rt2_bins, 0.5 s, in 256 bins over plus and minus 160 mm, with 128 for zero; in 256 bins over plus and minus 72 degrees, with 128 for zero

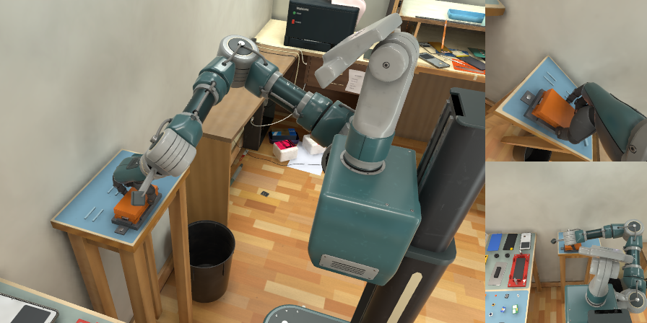R 515 44 37, 7 -24 -97, 100 -3 8, 31, tips 13 14 124, 16 76 125, 7 45 63, -10 43 56, -22 41 51. Base. Camera 112 597 661, 21 -76 -62, -95 -31 5

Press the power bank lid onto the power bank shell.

0 128 129 125 128 133 128 212 128 128 128 128 128 128 128 128 128 128 128 128 128 128 128 128 128 128
